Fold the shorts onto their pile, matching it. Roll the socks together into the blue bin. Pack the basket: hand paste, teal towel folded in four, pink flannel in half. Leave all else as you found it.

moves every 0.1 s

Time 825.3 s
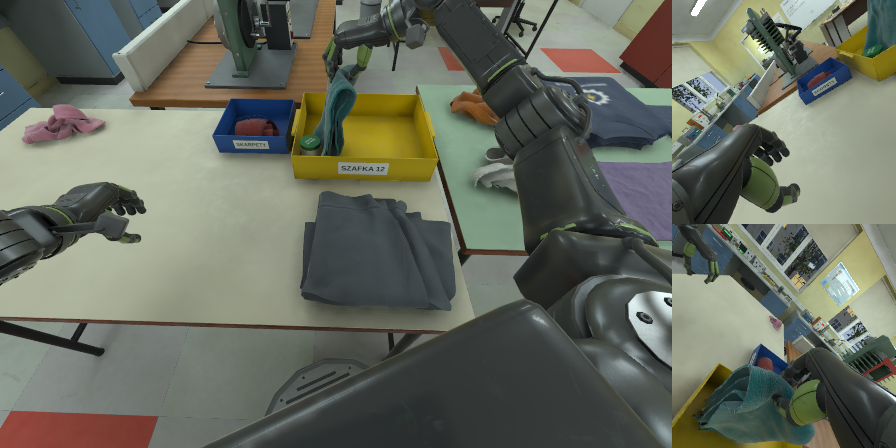C554 R499574403469594515406467512009t515537623i521561625m504561625r487558622l473558610e570556332 L404597320495597525521526406040t515481624i521426626m504426625r487425622l473424609e366556222 E478554

R520508498500500502500
R518509498
R516508498500500501500
R516508498500500501500
R516509499501500502500r501498499
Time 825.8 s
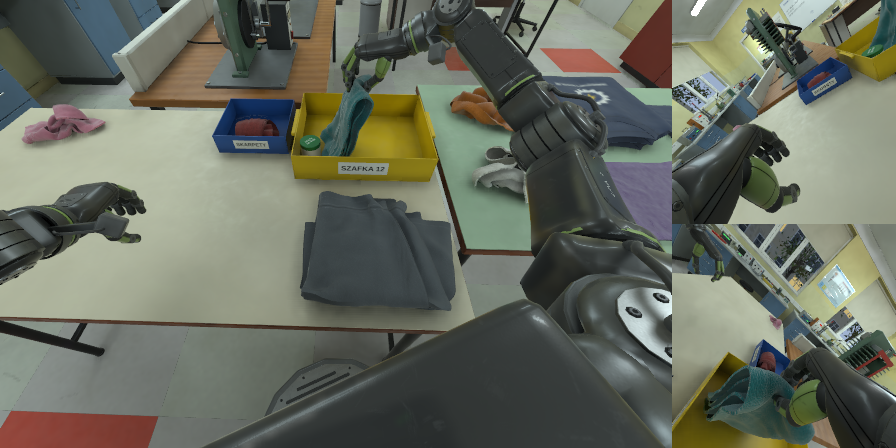C554 R509579402467593515407465512009t514537623i521561625m504561625r487558622l473558610e576560329 L403597320495597525521526406040t515481624i521426626m504426625r487425622l473424609e366556222 E478554

R517510499
R517509498500500502500
R516509498
R515510499500500501500
R514510499501500501500
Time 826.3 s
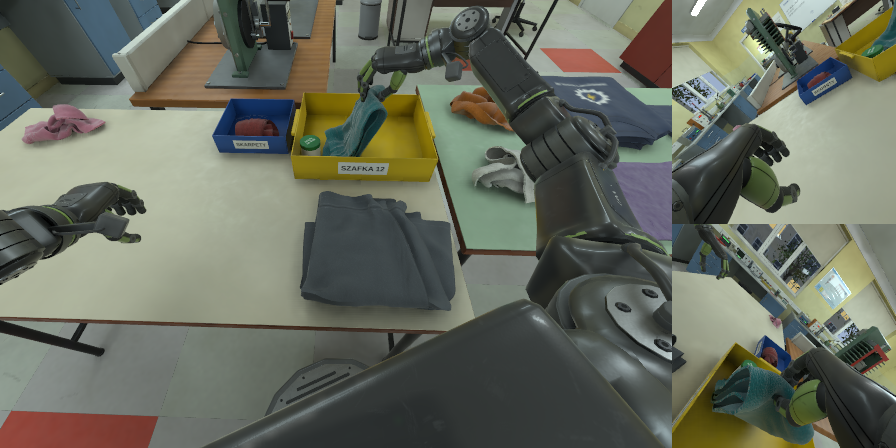C554 R517585402464592515408462512009t514537623i521561625m504562625r488557622l473558610e581564327 L403597320495597525521526406040t515481624i521426626m504426625r487425622l473424609e366556222 E478554

R515510498500500502500
R515509498m500495498
R514511498500500501500
R513511498e506502496
R513511499501500501500e506502496
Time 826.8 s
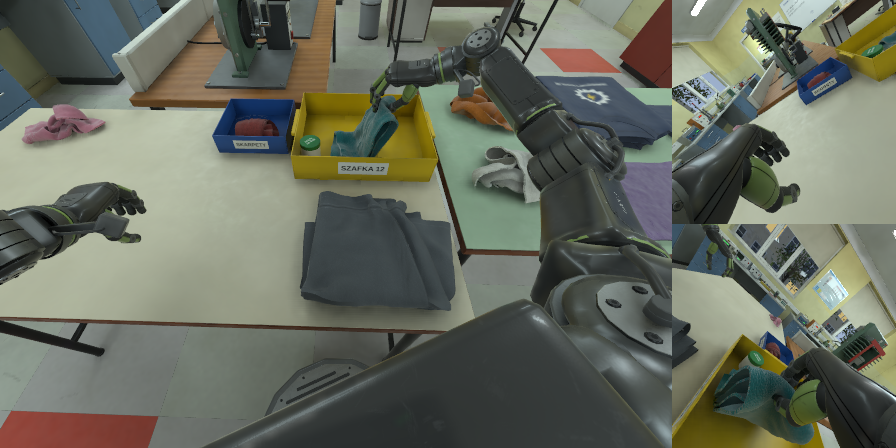C554 R525591402462591515409460512009t514537623i521561625m504562625r488557622l473558610e585567324 L403597320495597525521526406040t515481624i521426626m504426625r487425622l473424609e366556222 E478554

R513510499
R512511498500500501500
R512511498
R512512499
R511511499500500501500
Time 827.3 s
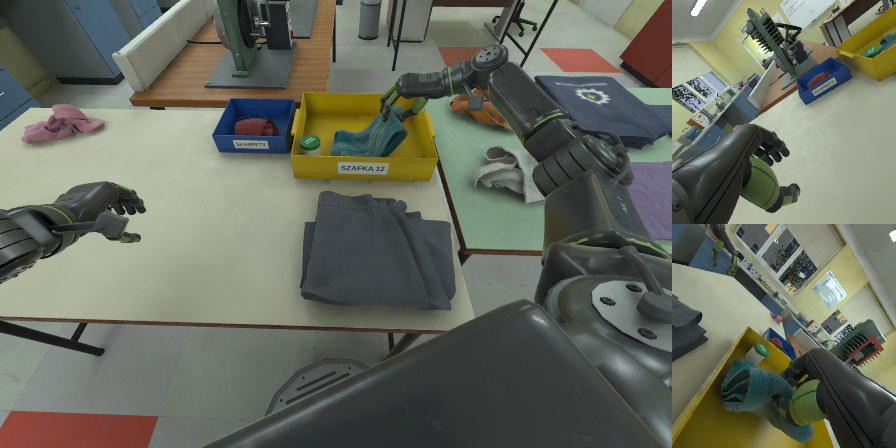C554 R532598402461591515410459512009t514537623i521561625m504562625r488557622l473558610e587569322 L403597320495597525521526406040t515481624i521426626m504426625r487425622l473424609e366555222 E478554

R510510499
R509511498500500499500
R509511498
R509511499500500498500
R508511499
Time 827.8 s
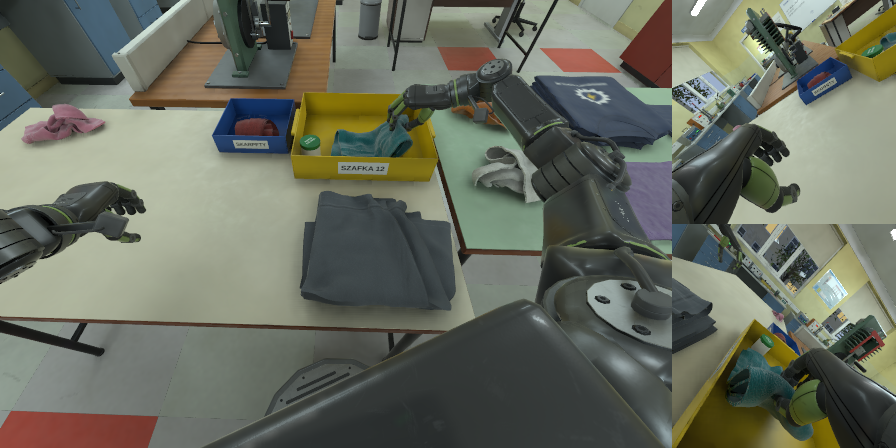C554 R537604402461591515409459512009t514537623i521561625m504562625r488557622l473558610e587571322 L403597320495597525521526406040t515481624i521426626m504426625r487425622l473424609e366556222 E478554

R507511499499500499500
R507510498499500499500
R506510498499500498500
R506510499
R505509499500500499500
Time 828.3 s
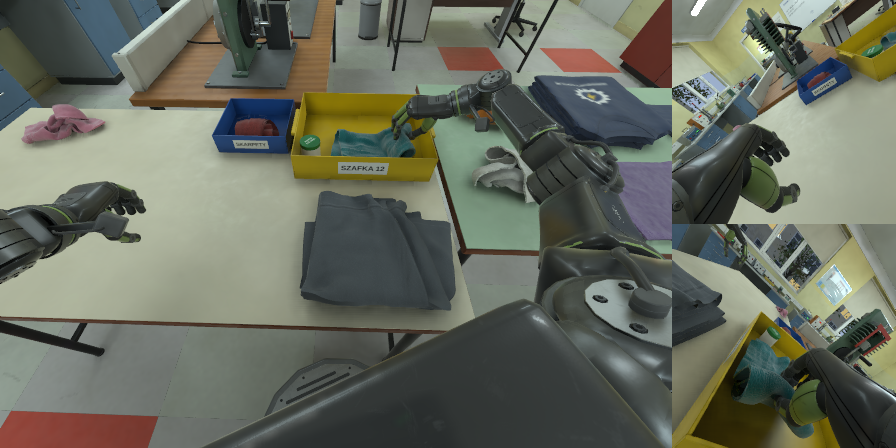C554 R541611402464592514408462512009t514537623i521561625m504562625r488557622l473558610e586572322 L403597320495597525521526406040t515481624i521426626m504426625r487425622l473424609e366556222 E478554

R503505499500500499500
hold
hold
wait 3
R499497499
hold
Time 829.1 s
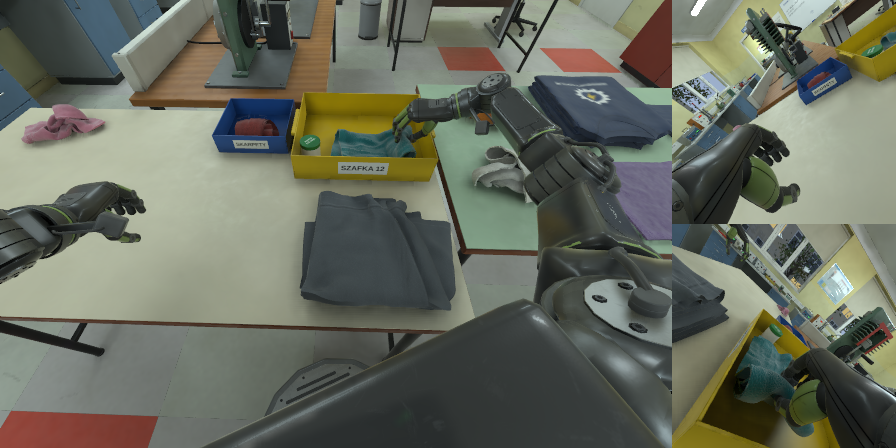C554 R542612402464592513408463512009t514537623i521561625m504561625r488557622l473558610e586572322 L403597320495597525521526406040t515481624i521426626m504426625r487425622l473424609e366555222 E478554

hold
hold
hold
R499500499499500497500
R499502499499500493500
R499503499499500491500
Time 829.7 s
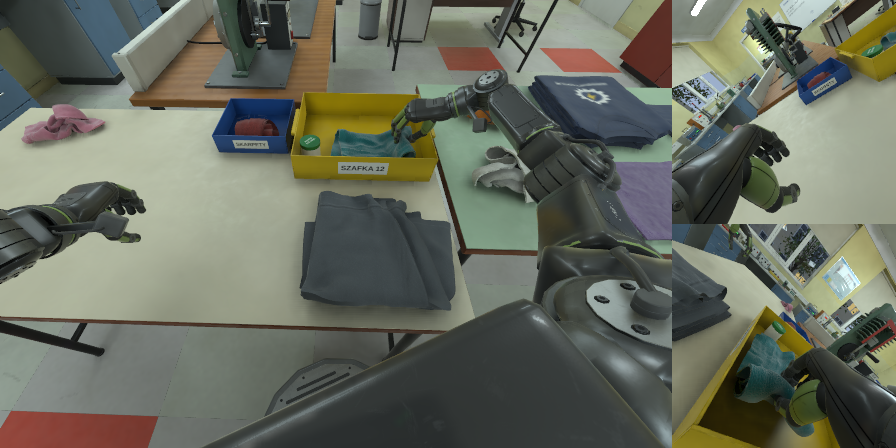C554 R542613402471595513406469513009t515537623i521561625m504561625r488557622l473558610e585572322 L403597320495597525521526406040t515481624i521426626m504426625r487425622l473424609e366555222 E478554

R499503499498500491500
R498503500498500490500
R498503500498500490500
R499503499498500490500
R499503499498500490500
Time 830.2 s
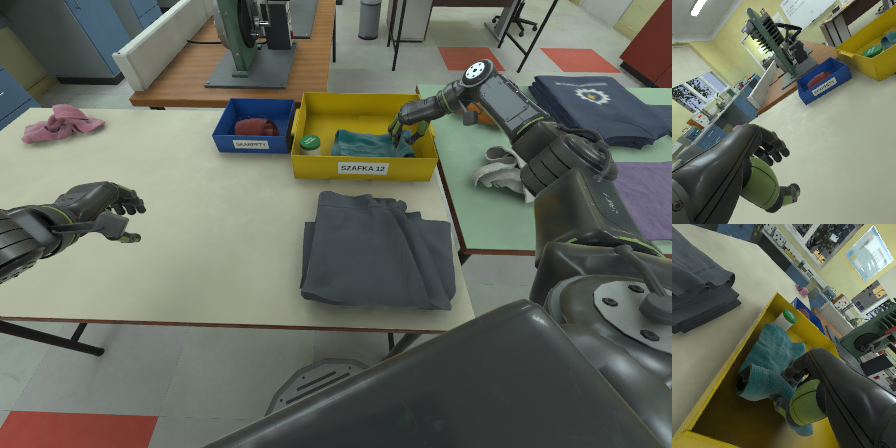C554 R542616402488599509402487514009t515537623i521561625m504561624r488557622l473558610e583569324 L403597320495597525521526406040t515481624i521426626m504426625r487425622l473424609e366555222 E478554

R499503500499499491500
R498503500499499492500
R499502499499500495500
hold
hold
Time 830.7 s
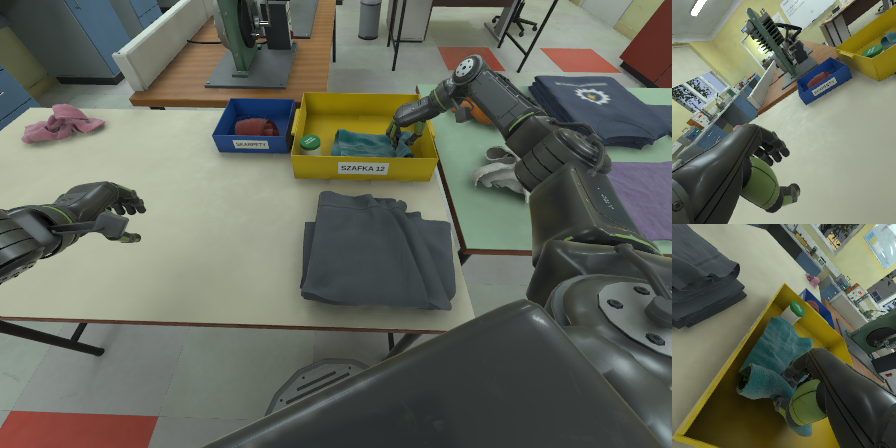C554 R542617402497600507401497513009t515536623i521560625m504561624r488557622l473558610e581568326 L403597320495597525521526406040t515481624i521426626m504426625r487425622l473424609e366555222 E478554

R501498498500500499500t502516494
R501498499500501497500t501510496i500494498m500498499r500502500l500503500
R501498499500501496500t501499500i500501500m500502501r500507500l500507500e500494502 L500499499
R500498499500500496500t500491501i500506500m500506501r500510500
R500497499500500497500t500488501i500509500m500508501r500510500l500511500
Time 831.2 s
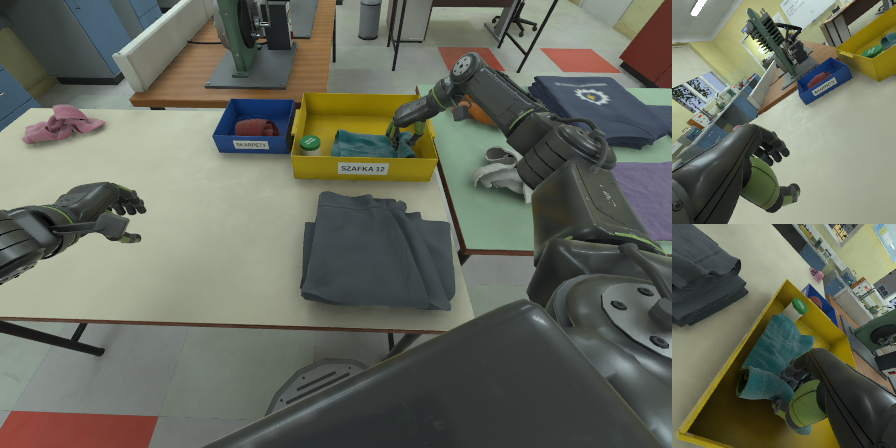C554 R543617402503600507401502514018t515531624i521564625m504564625r488564622l473564610e581566326 L403597320495597525521526406040t515481624i521426626m504426625r487425622l473424609e366556222 E478554

R500498499499500497500r500506500l500507500
R501499499499500496500t500491500i500507500m500506500r500506500l500508500
R501499499500500496500t500495500m500505500r500505500l500506500
R500498498500500496500t500496500i500504500m500505500r500506500l500506500
R501498499500500496500t500496500i500505500m500505500r500506500l500506500
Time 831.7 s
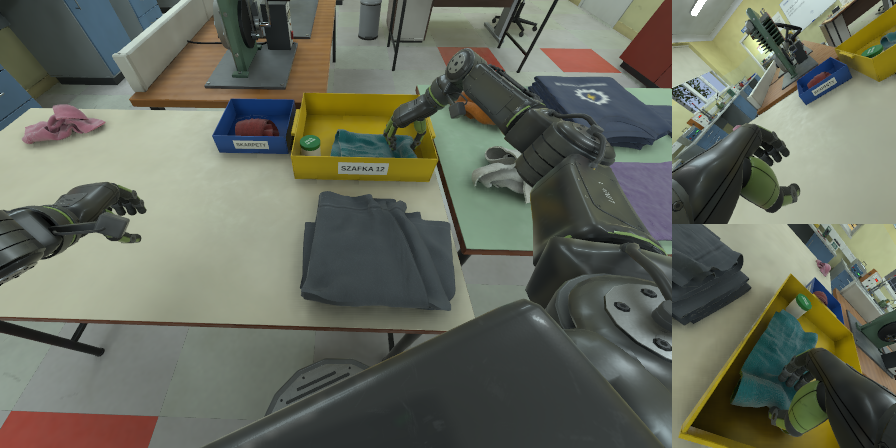C554 R543617402510599506401509514038t515520624i521573625m504573625r488573622l472576610e580565327 L403597320495597525521526406040t515481624i521426626m504426625r487425622l473424609e366556222 E478554

R500499499499500497500m500504500
R500500499499500497500t500495500i500505500m500505500r500505500l500505500
R500499499500500496500
R501499499500500496500t500495500i500505500m500505500r500505500l500505500
R501499499500500497500t500496500i500505500
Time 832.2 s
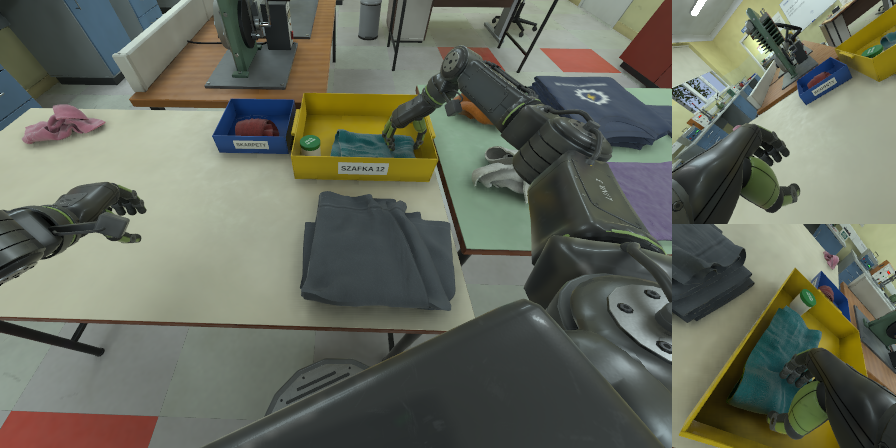C554 R544617402516599505402516513050t515514624i521580625m504580626r488580622l472583610e579564328 L404597320495597525521526406040t515481624i521426626m504426625r487425622l473424609e366556222 E478554

R501500499499500497500t500495500i500507500m500505499r500505500l500505499
R501500499499500496500i500507500m500504499
R501500499500500496500m500503500
Rl500501500
Ri500501501m500501501
hold
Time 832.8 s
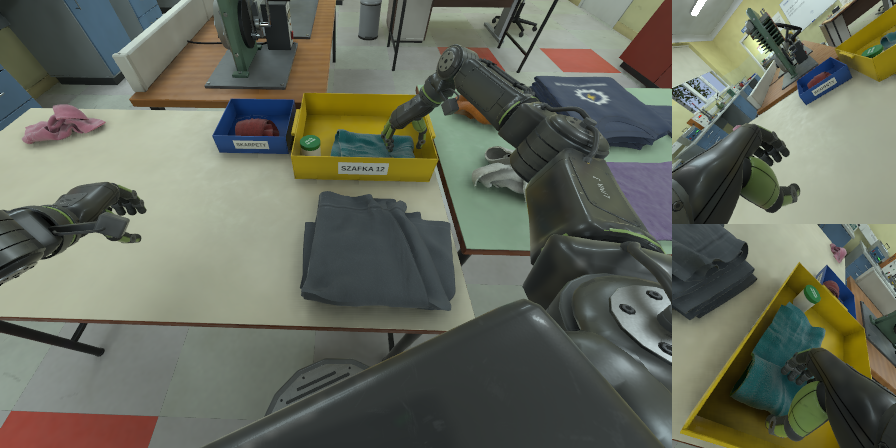C554 R545618402521598505403521513061t515510624i521587626m504585625r488584622l472587609e578564328 L404597320495597525521526406040t515481624i521426626m504426625r487425622l473424609e366556222 E478554

Ri500499500
Ri500498500
hold
Ri500498500
R500500499
hold
Ri500499500
Rm499501500
Ri500499500
R500494499
R500483499
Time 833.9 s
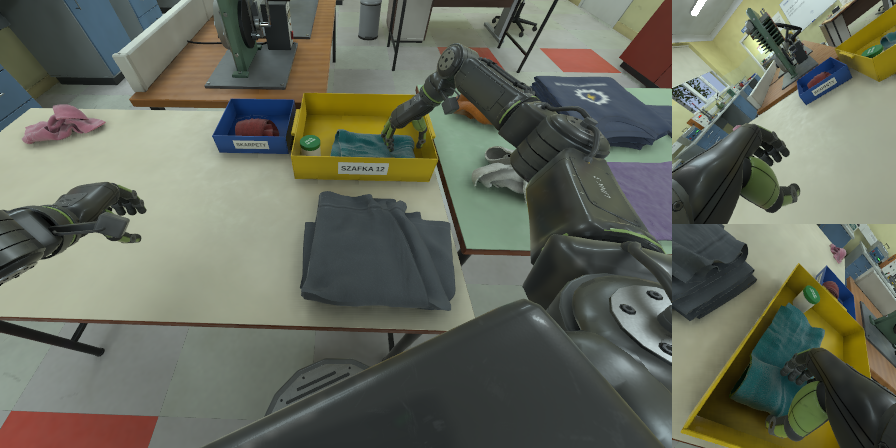C554 R545616402521598504403521513059t515510624i521584625m503585625r488584622l472587609e578563328 L403597320495597525521526406040t515481624i521426626m504426625r487425622l473424609e366556222 E478554

R500474499
R499471499m501500500
R498470499499499499500
R498470499
R497470498500502501500t501503500i500499500m500499500r500498500l500496500
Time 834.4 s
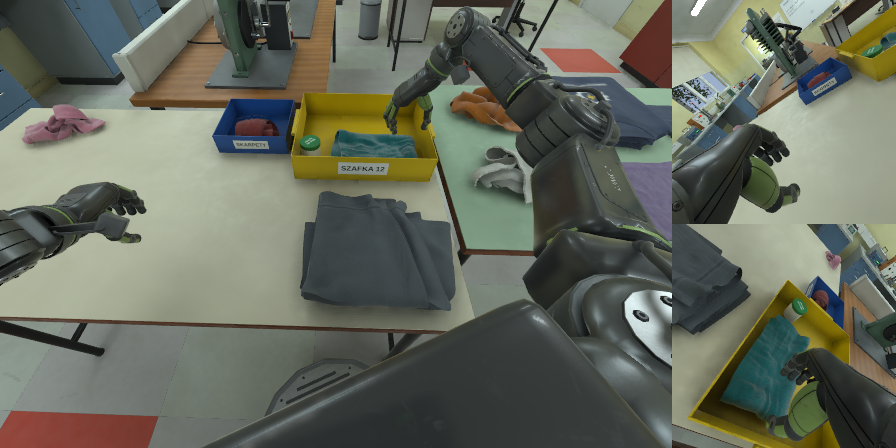C554 R544601402522598504403521513059t515510624i521584625m504585625r488584622l472587609e577557329 L404597320495597525521526406040t515481624i521426626m504426625r487425622l473424609e366556222 E478554

R496471496500507504500t501510500i500495500m500497500l500497500
R496472492500511506500t501504500i500498500m500499500e516491493
R494473488500513506500t501511499i500494499m500496499
R492474484500513506500t500496500i500501500m500499500
R490476481500513507500
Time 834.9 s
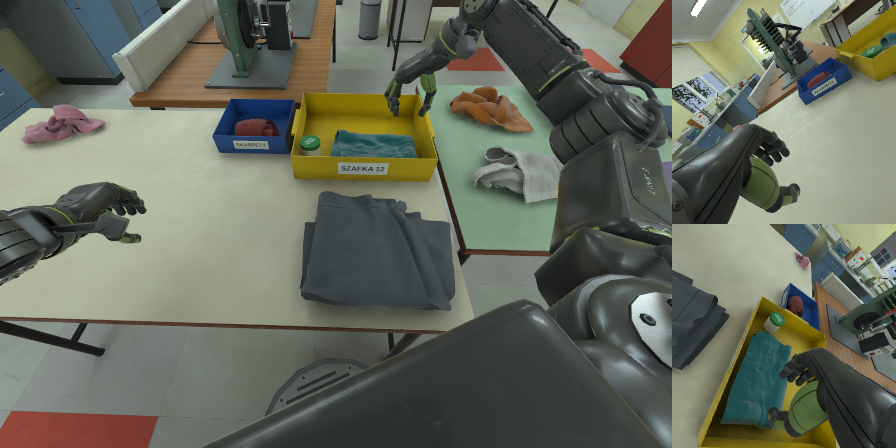C554 R540587396512599501406511533048t516517624i521580625m504582625r488583622l472584609e585554326 L403597320495597525521526406040t515481624i521426626m504426625r487425622l473424609e366556222 E478554

R489477478500513507500
R488480476500512506500
R487482475500511506500
R488484476500510505500
R491488481500507504500
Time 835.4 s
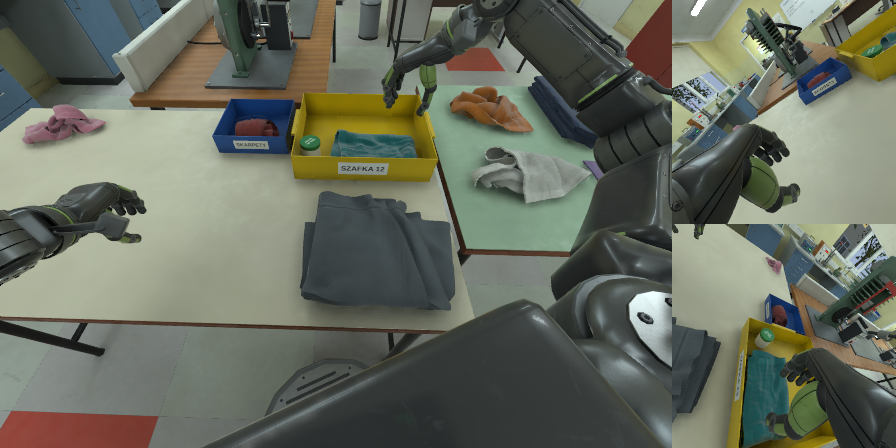C554 R533578384502600500415501552054t515512624i521581625m504582625r488583622l472584609e596553318 L403597320495597525521526406040t515481624i521426626m504426625r487425622l473424609e366556222 E478554

R495494491
R499499498499501501500
hold
R500499499
B500502499
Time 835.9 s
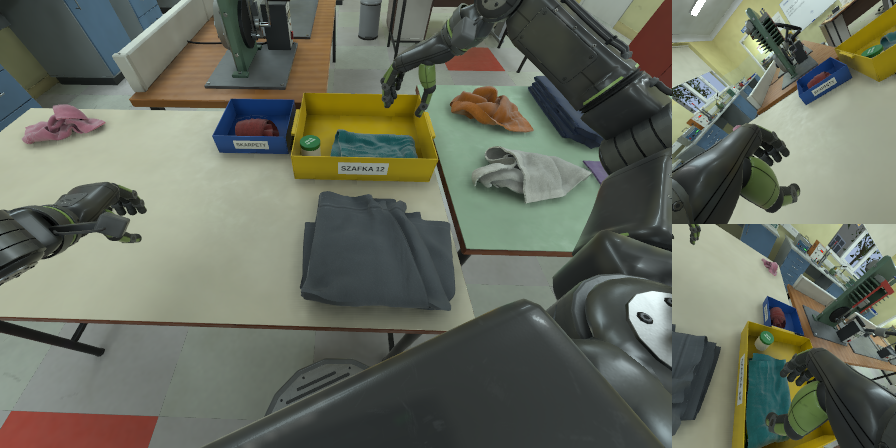C554 R532577383500600499416500554054t515512624i521581625m504582625r488583622l472584609e598553317 L403597320495597525521526406040t515481624i521426626m504426625r487425622l473424609e366556222 E478554

B501506497
B501512493
B502518490
B502524486
B503530483
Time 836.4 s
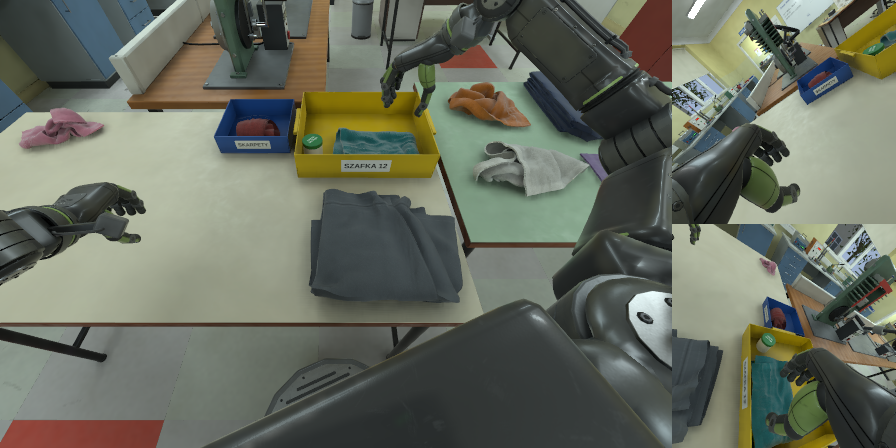C554 R532577383500600499416500554054t515512624i521581625m504582625r488583622l472584609e598553318 L403597320495597525521526406040t515481624i521426626m504426625r487425622l473424609e367556221 E478554

B503536480
B504541477
B505546474
B506551471
B506555469
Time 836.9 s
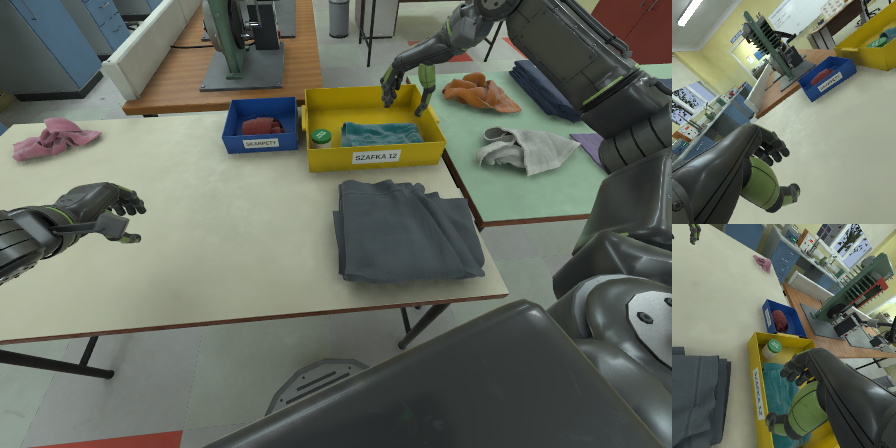C554 R532577383500600499416500554054t515512624i521581625m504582625r488583622l472584609e599553319 L403597320495597525521526406040t515481624i521426626m504426625r487425622l473424609e368556221 E478554

B507559467
B507563465
B508566463
B508567462
B508568461
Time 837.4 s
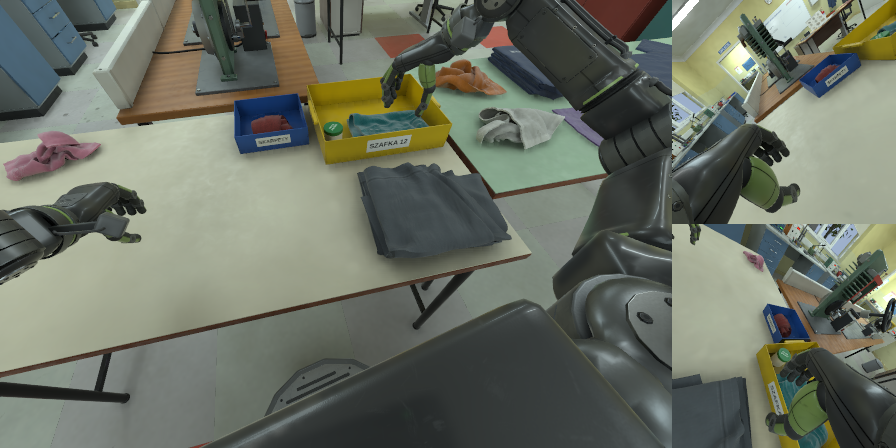C554 R532577383500600499416500554054t515512624i521581625m504582625r488583622l472584609e600553320 L403597320495597525521526406040t515481624i521426626m504426625r487425622l473424609e370556221 E478554

B508570461
B509570460
B509571460
B509572460
B508571460
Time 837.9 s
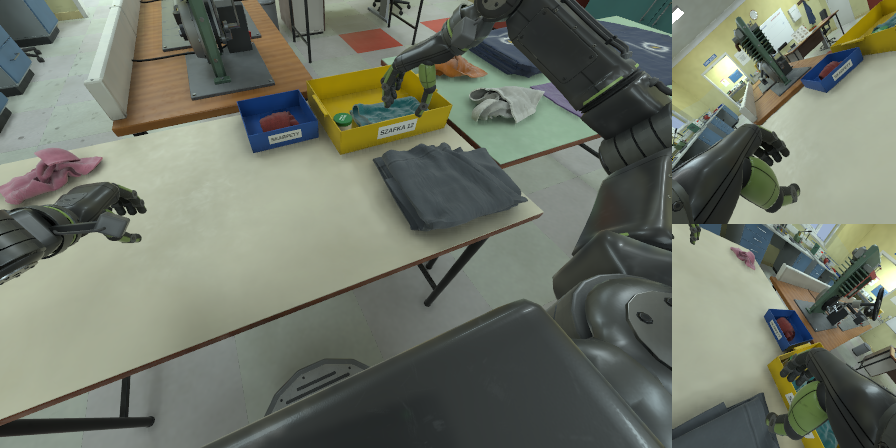C554 R532577383500600499416500554054t515512624i521581625m504582625r488583622l472584609e600553320 L403597320495597525521526406040t515481624i521426626m504426625r487425622l473424609e370556221 E478554

B508568461
B508566463
B508563465
B507560465
B506557467
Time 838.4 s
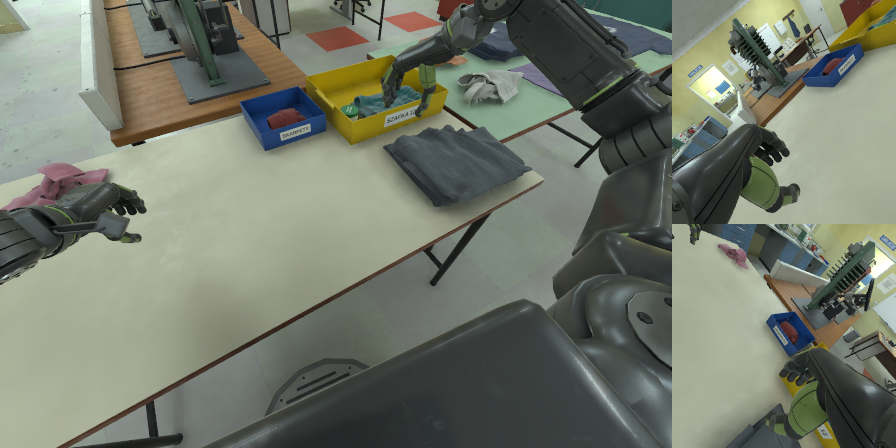C554 R532577383500600499416500554054t515512624i521581625m504582625r488583622l472584609e600553319 L404597320495597525521526406040t515481624i521426626m504426625r487425622l473424609e369556221 E478554

B506554470
B506549473
B505543476
B504538479
B503533481
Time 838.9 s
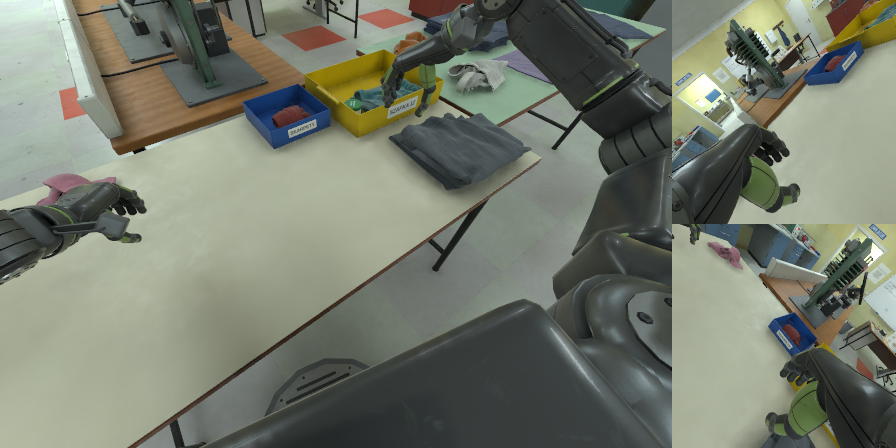C554 R533577383500600499416500554054t515512624i521581625m504582625r488583622l472584609e599553318 L404597320495597525521526406040t515481624i521426626m504426625r487425622l473424609e368556222 E478554

B502527484
B502521488
B501515492
B501509495
hold
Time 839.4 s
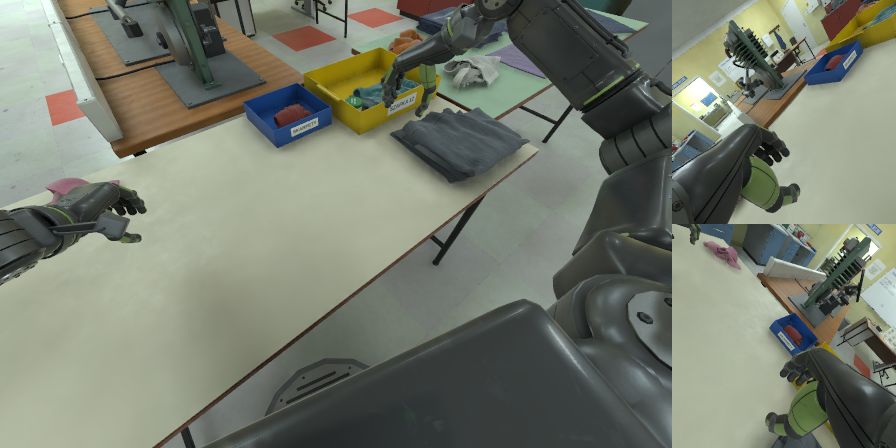C554 R533577383500600499416500554054t515512624i521581625m504582625r488583622l472584609e598553317 L404597320495597525521526406040t515481624i521426626m504426625r487425622l473424609e367556222 E478554

hold
hold
hold
hold
hold
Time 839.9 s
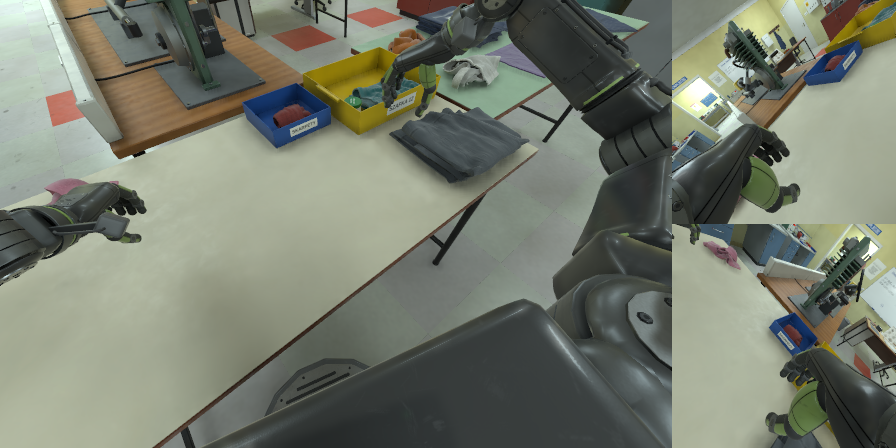C554 R532577383500600499416500554054t515512624i521581625m504582625r488583622l472584609e598553317 L403597320495597525521526406040t515481624i521426626m504426625r487425622l473424609e366556222 E478554

E511498
E537495
E572490
E603486
E620483
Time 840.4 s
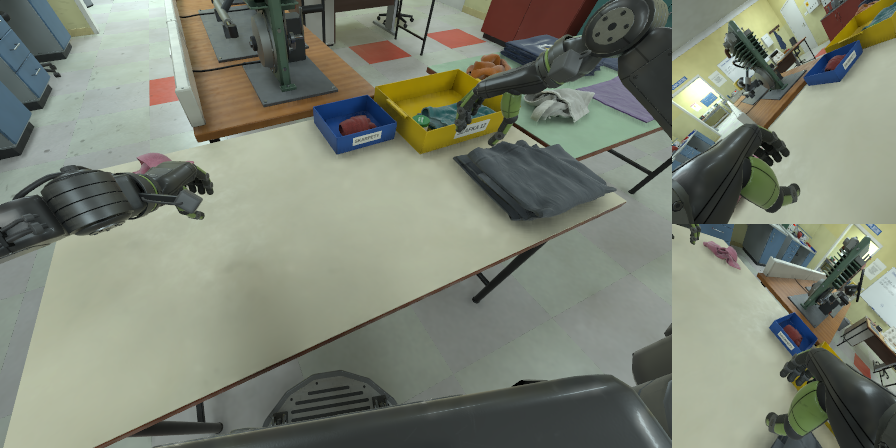C551 R577578364500600499436500577054t515512624i521581625m504582625r488583622l472584609e619554281 L435598344503597526491526404040t515481624i521426626m504426625r487425622l473424609e369556262 E496552

E621483
E604486
E571491
hold
hold
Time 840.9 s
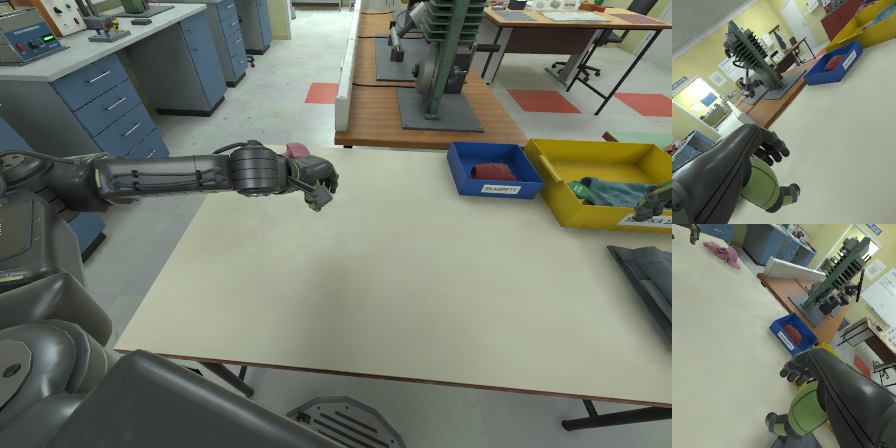C548 R627579316500600500475500597054t515512624i521581625m504582625r488583622l472584609e629555223 L490599359514597522451526417040t515481624i521426626m504426625r487425622l473424609e395558313 E521548

hold
hold
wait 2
R498499500 L499499501
R489500506500499503500 L494501507502498499500
R480501512500497506500 L490504514504497498500
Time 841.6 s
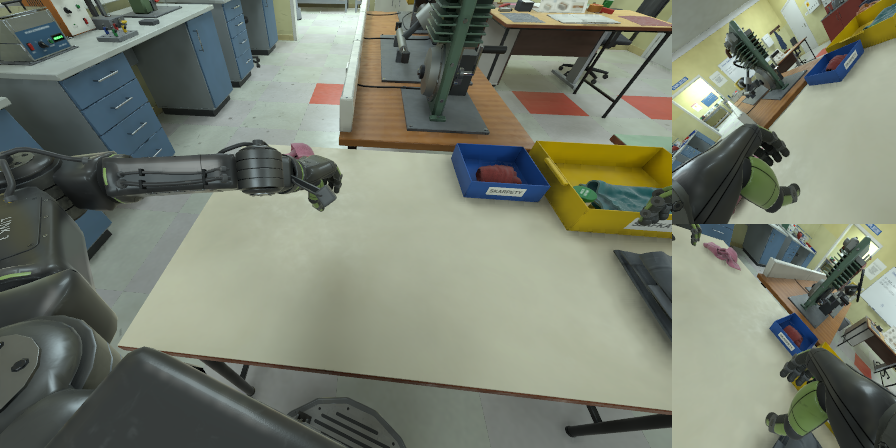C548 R626580316498600500476500597054t515512624i521581625m504582625r488583622l472584609e629555223 L490599361514596523451527417040t515481624i521426626m504426625r487425622l473424609e395558314 E522548

R474501516499497507500 L486506519506496498500
R471501518499497507500 L485505522507496498500
R470501519500496508500 L485505523506496498500
R470502519500496509500 L485506523506495497500
R469502519499496509500 L485506524507495497500
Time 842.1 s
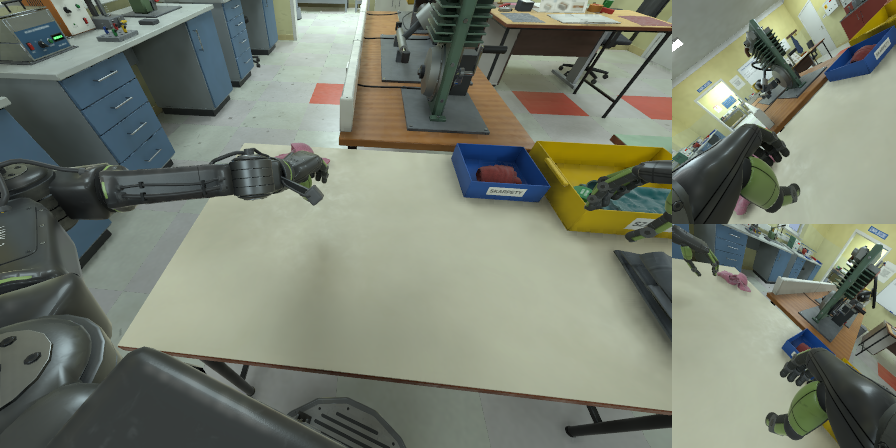C548 R610581326483599498469497595054t515512624i521581625m504582625r488583622l472584609e627558234 L483603373516592535459538417040t515481624i521426626m504426625r487425622l473424609e393561311 E522548

R468502520500496509500 L484506524508495497500
R467502521500496509500e492505523 L483507525508494497500
R466502522500496509500e491503524 L483507526508494497500
R466502522499496509500 L484507526508495498500
R466503521499496510500 L484507525507495498500
